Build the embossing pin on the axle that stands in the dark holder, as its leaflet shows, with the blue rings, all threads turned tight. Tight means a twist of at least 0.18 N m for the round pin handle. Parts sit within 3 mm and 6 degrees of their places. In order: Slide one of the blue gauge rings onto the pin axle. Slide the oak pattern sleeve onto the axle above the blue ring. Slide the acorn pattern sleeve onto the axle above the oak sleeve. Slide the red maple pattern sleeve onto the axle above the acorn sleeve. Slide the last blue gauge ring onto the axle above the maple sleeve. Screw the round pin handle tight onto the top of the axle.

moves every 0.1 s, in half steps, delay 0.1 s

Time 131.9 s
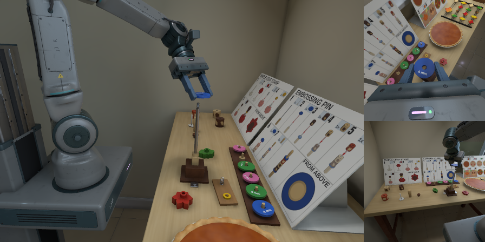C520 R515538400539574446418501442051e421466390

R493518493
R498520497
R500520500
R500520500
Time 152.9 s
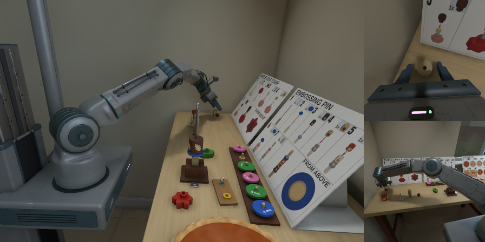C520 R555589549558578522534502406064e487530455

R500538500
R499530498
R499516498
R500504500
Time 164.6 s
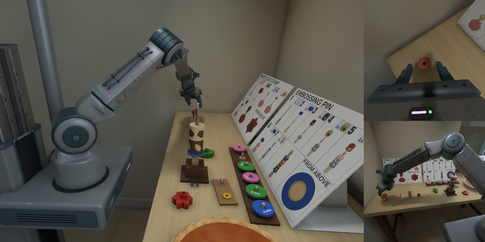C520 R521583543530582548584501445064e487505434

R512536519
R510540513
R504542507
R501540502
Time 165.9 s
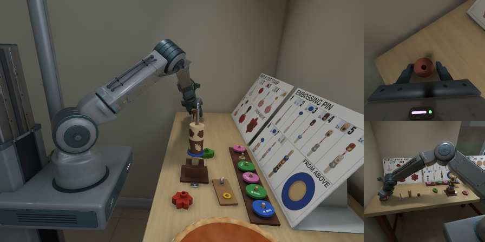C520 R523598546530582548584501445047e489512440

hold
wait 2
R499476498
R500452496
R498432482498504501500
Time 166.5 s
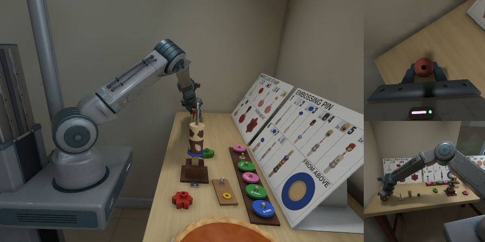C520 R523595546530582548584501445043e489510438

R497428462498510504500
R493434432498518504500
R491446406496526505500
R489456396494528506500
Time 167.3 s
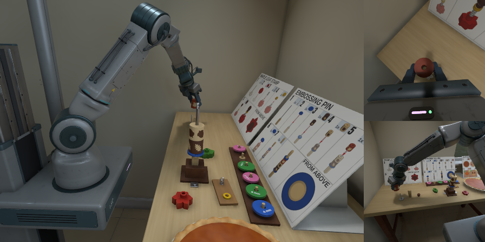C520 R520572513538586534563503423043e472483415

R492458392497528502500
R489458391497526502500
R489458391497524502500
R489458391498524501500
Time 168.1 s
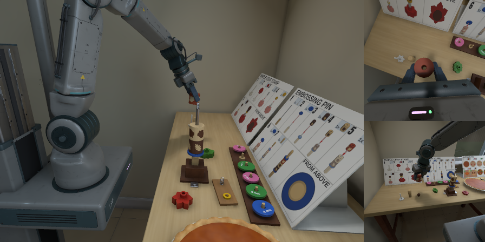C520 R515555468546588516532501405043e432467398

R489456391499524498500
R489456391499526498500
R489458391499530498500
R489458391500534496500e418514516
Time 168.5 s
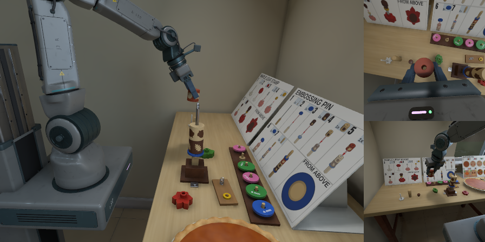C520 R513547448548587509517500402043e414467400

R488456390499536494500e425516519
R488458390499536494500e434518520
R490460393499536494500
R491466409499530494500
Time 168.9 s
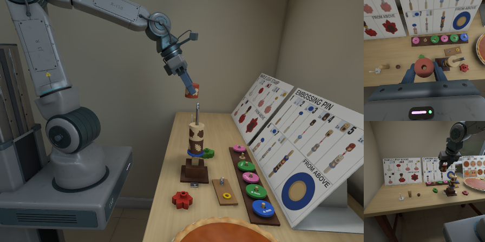C520 R511537423553585495489500401043e395471404

R492472430499524494500
R496482455500516496500
R500490474501508497500
R502494487499504498500
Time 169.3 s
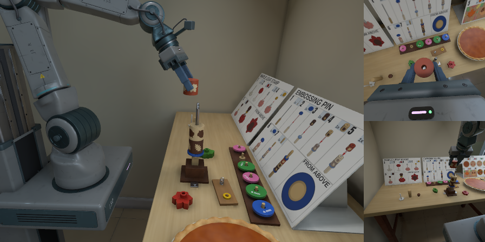C520 R509532410554583487474501403043e391473405

R500496493
R499498498
hold
hold
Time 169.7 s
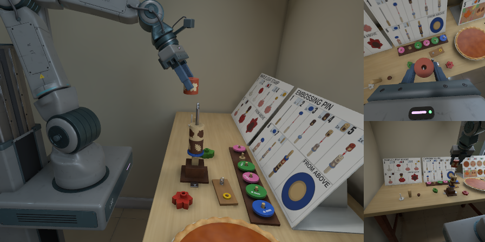C520 R509531408555583486473501404043e391473405

R512502481
R522504463
R526508455
R522510463
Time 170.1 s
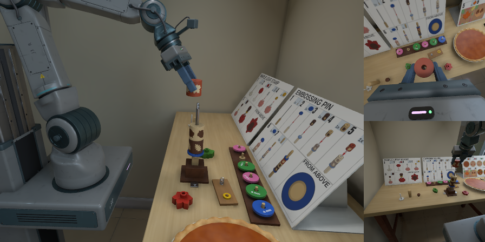C520 R512532403554583486473501404043e393472404

R511516476
R505518490e507498507
R501520497
R500520500
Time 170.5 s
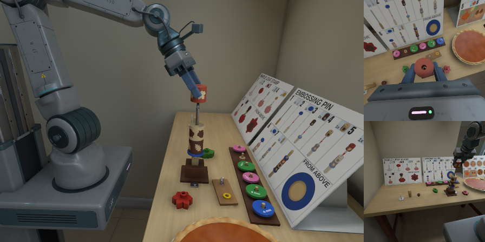C520 R515535399555582485473501404043e396471404

R500522500
R500522500
R498528501
R500534500
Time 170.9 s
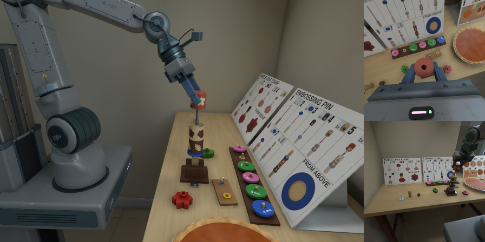C520 R515540399555582485473501404043e397471404

R500550500
R500560500
R500550500
R500530500
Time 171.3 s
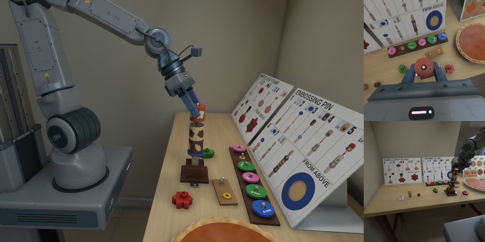C520 R515552399555582485473501404043e402469404

R500514500
hold
hold
hold
R499502498500500500521
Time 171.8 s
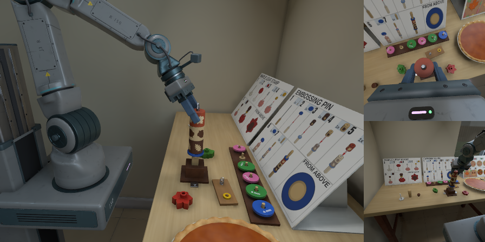C520 R515553399555582485473501404043e403469404

hold
hold
hold
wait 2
R489484505
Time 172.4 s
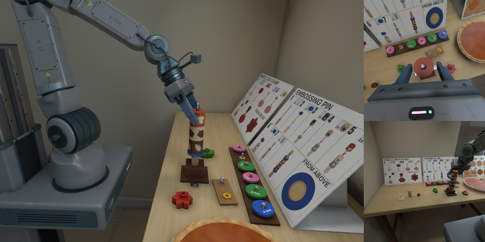C520 R515554399555582485473501404064e403469404

R478468507501502502500
R486458504501506502500e471510511
R510458496501510502500
R542460484502520503500
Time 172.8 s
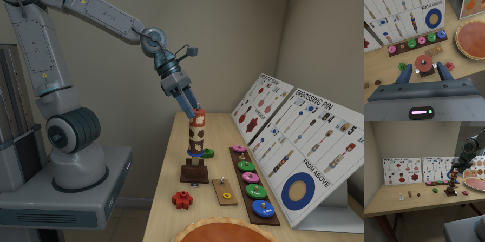C520 R512547400554583484470501404064e398471406

R563468468503530505500
R573496450503534505500
R571526439503534505500
R564550432502534503500
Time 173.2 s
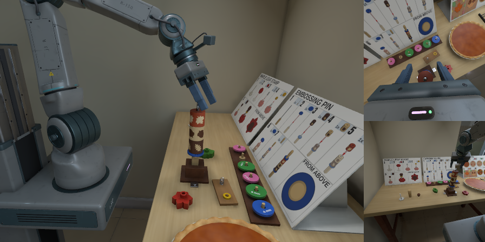C520 R525543392546585476451502413064e417467402

R559564432501532502500
R555570433500532500500
R555570433500532500500
R552574437500532500500
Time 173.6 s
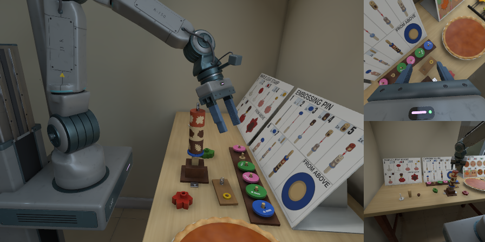C520 R538557378537586466431501427064e440468387

R550578440499532498500
R546582445497532499500
R542584450497530499500
R535574462496526498500
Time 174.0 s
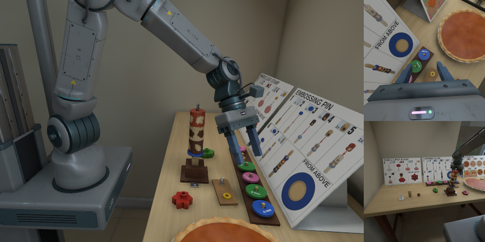C520 R547571366529586459418501443064e457473378

R524556474498520497500
R514534484499512498500
R506520491499506498500
R502510496499504498500
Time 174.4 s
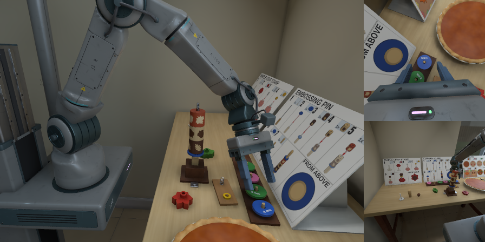C520 R553584360523586454410501456064e470481374

R502504499
hold
hold
hold
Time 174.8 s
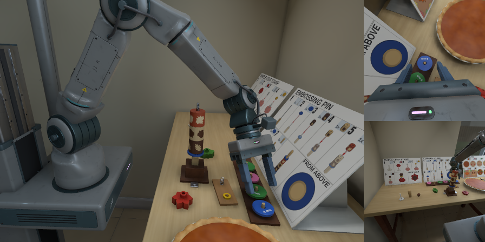C520 R553585360523585453409501458064e472481374

R504516491
R507534484
R510548482
R509550485
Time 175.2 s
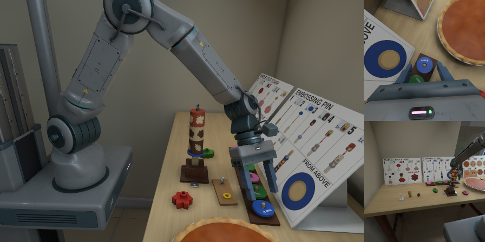C520 R554590357523585453409501458064e474483373

R505546490e528524485
R501538497
R500520500
hold
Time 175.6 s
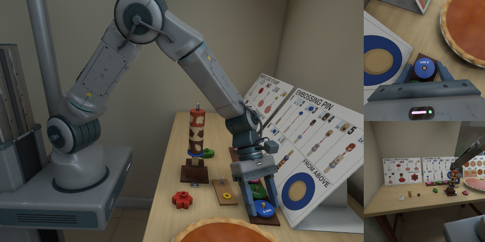C520 R555599356523585453409501458064e480488370

hold
hold
R498500501500500500477
hold
R500500500
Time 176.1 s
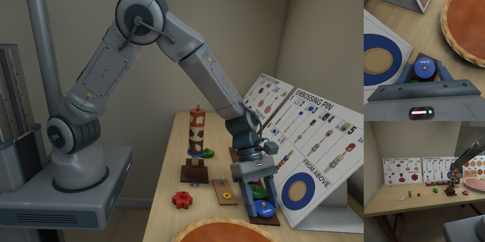C520 R555599356523585453409501458052e480488370

hold
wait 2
R500478500
R498454501
R493428507500496500500
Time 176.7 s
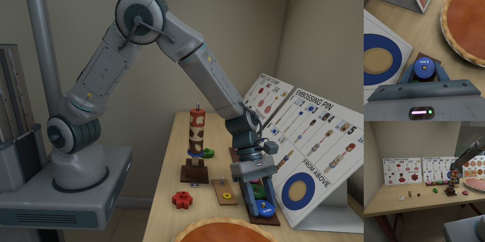C520 R556596356523585453409501458052e477486371

R483418515501490502500
R468414532502480503500
R455416545502472503500
R447418552503468501500
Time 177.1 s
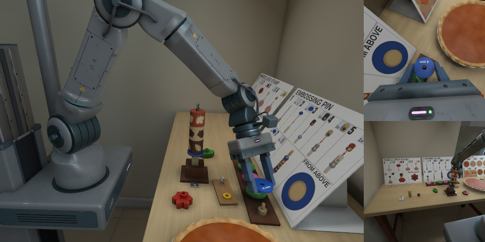C520 R552582359526586456413501451052e467479373

R448420553503466501500
R448420553501466502500
R448422556501468502500
R446422557500470500500
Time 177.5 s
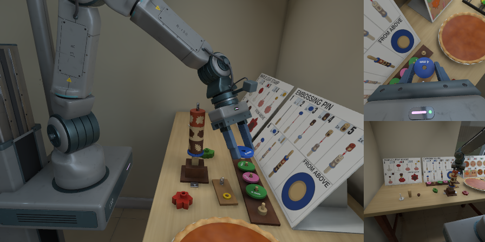C520 R541564370536586464427501431052e445469383

R446424557500470500500
R446426557500470500500
R447428554499472498500
R456440546499478498500
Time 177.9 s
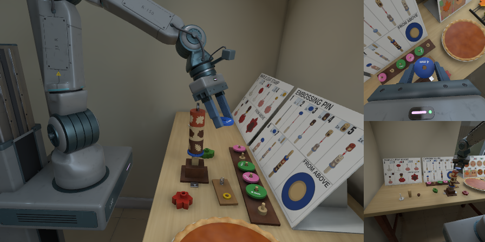C520 R529548383543586472444501417052e422467400

R465454534500484500500
R479472520500490500500
R489484512
R494494506500498500500
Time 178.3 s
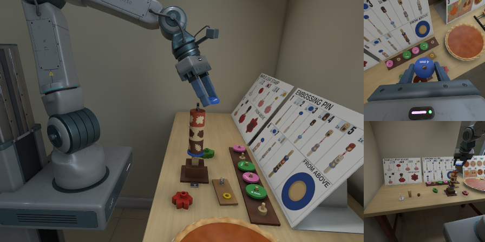C520 R521537391548585478456501410052e407469407

R498496501
hold
hold
hold
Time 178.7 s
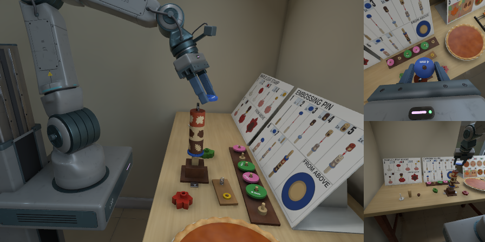C520 R521537391548585478457501410052e406469407

R488502515
R477504528
R470506535
R474508530
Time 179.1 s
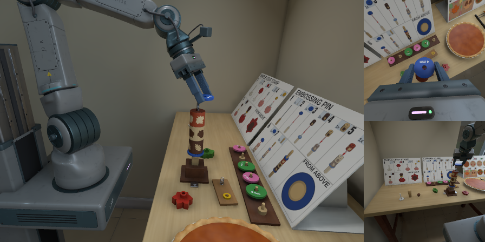C520 R518537395548585478457501410052e404470408

R482512521
R490516511e496500493
R498518504
R500518500
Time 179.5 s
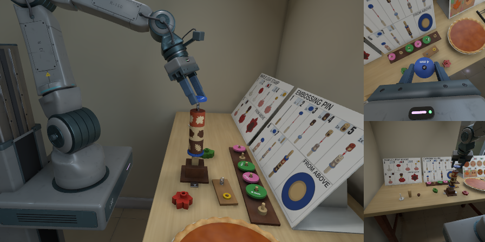C520 R514540399548585478457501410052e400471409

R500518500
R500518500
R502518499
R500518500
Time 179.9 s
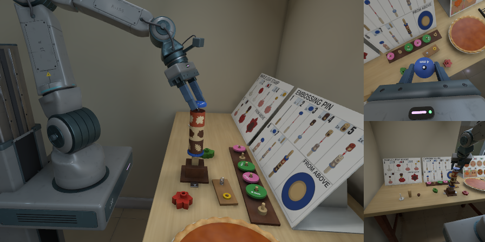C520 R514544399548585478457501410052e401470408

R500518500
R500516500
R499510498
hold
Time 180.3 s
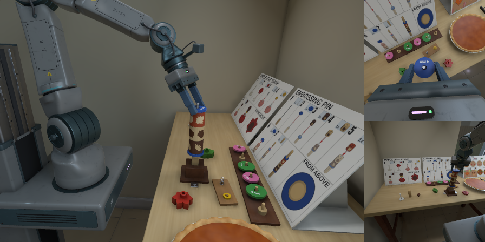C520 R514547399548585478456501410052e403470408

hold
hold
R502502499498500501512
hold
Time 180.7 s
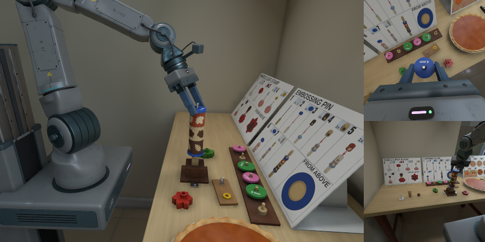C520 R514548399548585478456501410064e403470408

R500500500500500500500
hold
hold
hold
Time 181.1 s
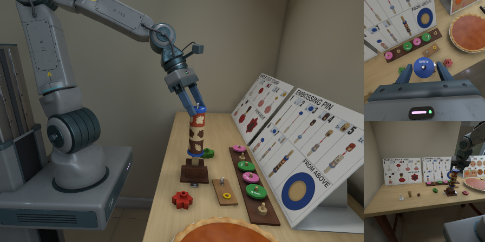C520 R514548399548585478456501410064e403470408

R498482504
R492466514501498502500
R485470540499496506500
R481486564498492508500
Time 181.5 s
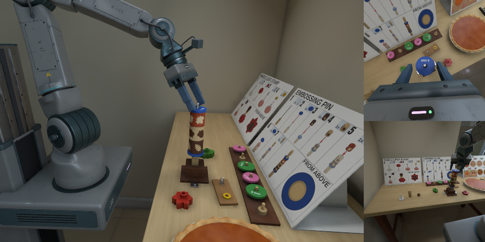C520 R513543403547586479458500409064e400471408

R480500588497488511500e502500503
R480506604500486514500e517496501
R486518610499484517500
R493530610500482519500
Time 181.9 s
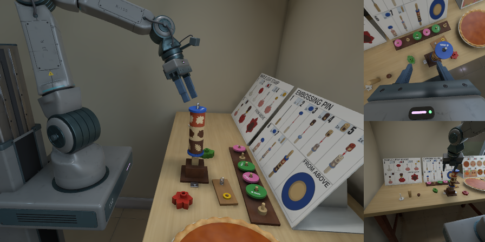C520 R509543421541589481466496406064e401470409

R505540606501480521500
R514548602502476522500
R520552596502476522500
R523554589504476521500e685518441
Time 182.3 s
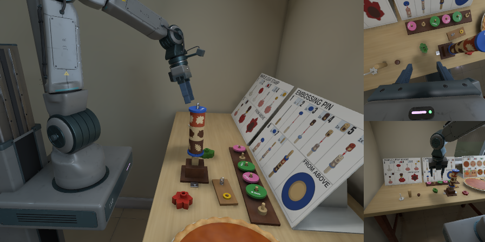C520 R510553445528595487484491402064e433467397

R524554591505476520500e673536472
R523556597505474520500e656550501
R522554599505476520500
R521552598505476520500
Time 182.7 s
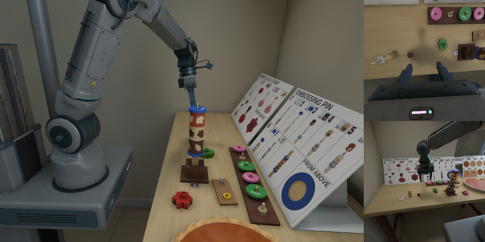C520 R514563462516598493500493400064e460473394

R519548602506478517500
R520546601507478515500
R516538589506482513500
R513528570505486511500
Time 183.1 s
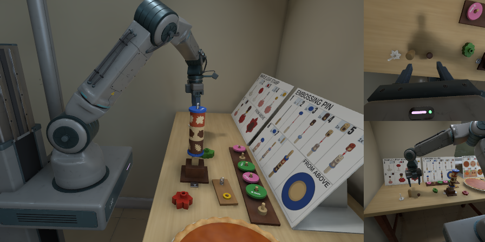C520 R518574485503600499518498402064e486492407

R508516547504490507500
R504508526504494502500
R501502513503496501500
R500500507
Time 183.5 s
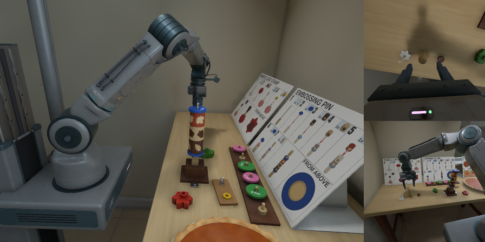C520 R519577493499600501524501403064e490497412

hold
hold
hold
hold
R500516500
